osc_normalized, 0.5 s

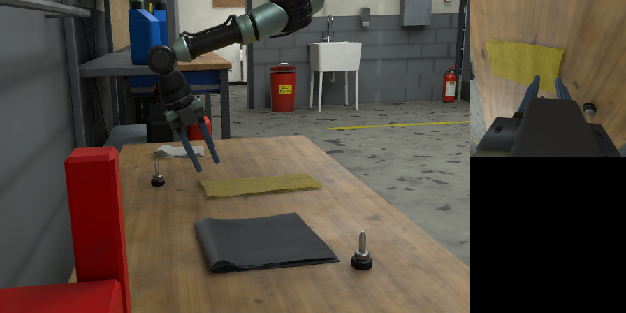R 523 31 815, -33 14 -93, 89 -28 -36, 32. Camera 1037 1028 1104, -49 -84 -24, -86 51 -3

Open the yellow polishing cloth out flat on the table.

[-0.276, 0.109, 0.096, -0.181, -0.144, -0.461, 0.19]
